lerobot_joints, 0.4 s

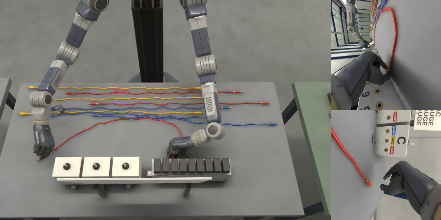R joints 50 44 -44 64 42 -41 -74, 674 -443 65, 51 -52 -68, 74 67 4, 7, tips 15 31 125, 16 62 125, 6 43 74, -10 40 66, -22 39 60. L joints 13 57 -19 23 77 -76 -154, 679 117 12, 63 -38 -68, 48 88 -5, 1, tips 14 -36 123, 16 -59 125, 7 -45 63, -10 -42 56, -22 -42 51. Torso joints 608. Base. Camera 1076 81 1202, -47 1 -88, 1 100 0
{"right_j1.pos": 49.8, "right_j2.pos": 44.4, "right_j3.pos": -43.5, "right_j4.pos": 64.2, "right_j5.pos": 42.3, "right_j6.pos": -40.8, "right_j7.pos": -74.1, "right_grip.pos": 8, "right_thumb_x.pos": 15.1, "right_thumb_y.pos": 30.6, "right_thumb_z.pos": 124.7, "right_index_x.pos": 15.8, "right_index_y.pos": 62.3, "right_index_z.pos": 125.5, "right_middle_x.pos": 6.3, "right_middle_y.pos": 43.4, "right_middle_z.pos": 74.0, "right_ring_x.pos": -9.7, "right_ring_y.pos": 40.1, "right_ring_z.pos": 66.4, "right_little_x.pos": -21.6, "right_little_y.pos": 39.2, "right_little_z.pos": 59.5, "left_j1.pos": 12.9, "left_j2.pos": 56.8, "left_j3.pos": -19.2, "left_j4.pos": 23.1, "left_j5.pos": 77.1, "left_j6.pos": -76.5, "left_j7.pos": -154.0, "left_grip.pos": 1, "left_thumb_x.pos": 13.9, "left_thumb_y.pos": -35.6, "left_thumb_z.pos": 123.2, "left_index_x.pos": 15.8, "left_index_y.pos": -59.0, "left_index_z.pos": 124.7, "left_middle_x.pos": 6.6, "left_middle_y.pos": -44.8, "left_middle_z.pos": 62.6, "left_ring_x.pos": -10.1, "left_ring_y.pos": -42.2, "left_ring_z.pos": 56.0, "left_little_x.pos": -22.1, "left_little_y.pos": -42.3, "left_little_z.pos": 50.9, "t1.pos": 607.6, "forward.pos": 0.0, "left.pos": 0.0, "turn_left.pos": 0.0}

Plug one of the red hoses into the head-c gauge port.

{"right_j1.pos": 48.7, "right_j2.pos": 43.8, "right_j3.pos": -42.6, "right_j4.pos": 61.5, "right_j5.pos": 38.1, "right_j6.pos": -37.7, "right_j7.pos": -70.5, "right_grip.pos": 8, "right_thumb_x.pos": 15.2, "right_thumb_y.pos": 30.4, "right_thumb_z.pos": 124.7, "right_index_x.pos": 15.7, "right_index_y.pos": 62.5, "right_index_z.pos": 125.5, "right_middle_x.pos": 6.2, "right_middle_y.pos": 43.4, "right_middle_z.pos": 74.2, "right_ring_x.pos": -9.7, "right_ring_y.pos": 40.2, "right_ring_z.pos": 66.5, "right_little_x.pos": -21.4, "right_little_y.pos": 39.4, "right_little_z.pos": 59.5, "left_j1.pos": 12.6, "left_j2.pos": 57.0, "left_j3.pos": -19.3, "left_j4.pos": 22.1, "left_j5.pos": 76.9, "left_j6.pos": -76.2, "left_j7.pos": -154.4, "left_grip.pos": 0, "left_thumb_x.pos": 15.5, "left_thumb_y.pos": -40.6, "left_thumb_z.pos": 121.7, "left_index_x.pos": 16.6, "left_index_y.pos": -52.6, "left_index_z.pos": 122.5, "left_middle_x.pos": 6.6, "left_middle_y.pos": -45.0, "left_middle_z.pos": 63.1, "left_ring_x.pos": -10.5, "left_ring_y.pos": -41.7, "left_ring_z.pos": 56.7, "left_little_x.pos": -21.7, "left_little_y.pos": -42.3, "left_little_z.pos": 50.8, "t1.pos": 607.4, "forward.pos": -0.2, "left.pos": 0.1, "turn_left.pos": 0.0}
